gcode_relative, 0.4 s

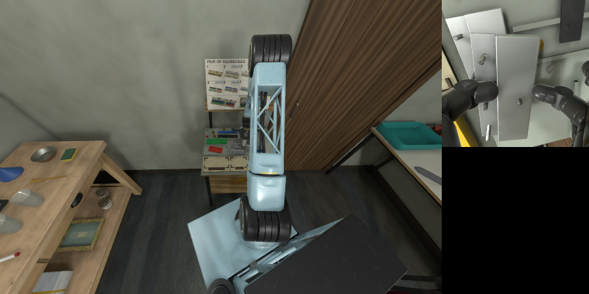R 608 -313 68, 12 -7 -99, 79 -60 14, 41, tips 0 -33 159, 30 96 176, 0 31 161, -30 95 176. Camera 9 171 935, 57 -27 -78, -43 -90 0

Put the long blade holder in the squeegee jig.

G91 G1 X-13.4 Y112.8 Z8.5 A-0.3 B0.4 C5.2 S26.5
